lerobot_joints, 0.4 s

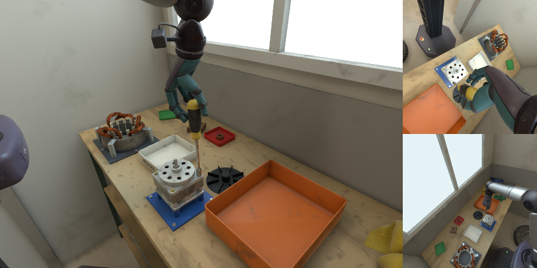R joints 29 35 -1 79 11 74 -145, 506 -247 1123, 19 -37 -91, -29 86 -42, 45, tips 15 17 125, 24 77 125, 6 76 125, -10 40 66, -21 39 60. Torso joints 799. Base. Camera 221 -652 1360, 51 69 -51, 78 -62 -5
{"j1.pos": 29.3, "j2.pos": 35.1, "j3.pos": -1.3, "j4.pos": 78.7, "j5.pos": 11.5, "j6.pos": 74.0, "j7.pos": -145.1, "grip.pos": 46, "thumb_x.pos": 14.9, "thumb_y.pos": 16.8, "thumb_z.pos": 124.8, "index_x.pos": 23.9, "index_y.pos": 76.5, "index_z.pos": 125.3, "middle_x.pos": 6.3, "middle_y.pos": 76.2, "middle_z.pos": 125.4, "ring_x.pos": -9.9, "ring_y.pos": 40.0, "ring_z.pos": 66.1, "little_x.pos": -21.5, "little_y.pos": 38.9, "little_z.pos": 59.6, "t1.pos": 799.4, "forward.pos": 0.0, "left.pos": 0.0, "turn_left.pos": 0.0}

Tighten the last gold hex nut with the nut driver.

{"j1.pos": 30.7, "j2.pos": 33.8, "j3.pos": 2.3, "j4.pos": 81.6, "j5.pos": 3.7, "j6.pos": 73.2, "j7.pos": -172.6, "grip.pos": 47, "thumb_x.pos": 14.9, "thumb_y.pos": 16.9, "thumb_z.pos": 124.8, "index_x.pos": 23.8, "index_y.pos": 76.6, "index_z.pos": 125.2, "middle_x.pos": 6.3, "middle_y.pos": 76.3, "middle_z.pos": 125.4, "ring_x.pos": -9.9, "ring_y.pos": 40.0, "ring_z.pos": 65.5, "little_x.pos": -21.3, "little_y.pos": 38.9, "little_z.pos": 59.6, "t1.pos": 799.5, "forward.pos": 0.0, "left.pos": 0.0, "turn_left.pos": 0.0}
